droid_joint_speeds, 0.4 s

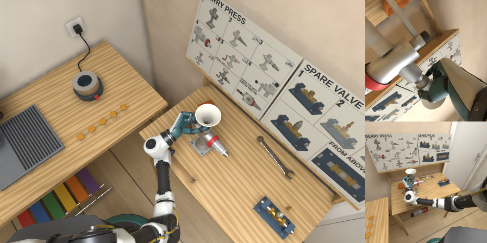R joints 3 24 77 -87 -66 5, 412 -547 1079, -26 -91 33, 96 -27 0, 23, tips 15 19 124, 15 71 125, 6 45 63, -10 43 56, -22 41 51. Torso joints 451. Base. Camera -18 -376 1968, 45 -9 -89, -19 -98 0

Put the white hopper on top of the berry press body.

[-0.01, 0.01, 0.01, 0.01, 0.00, 0.00, 0.91, 0.000, 0.000, 0.000, 0.000, 0.000, 0.000, 0.000, 0.000, 0.000, 0.000, 0.000, 0.000, 0.000, 0.000, 0.000, 0.000, 0.000, 0.000, 0.000]
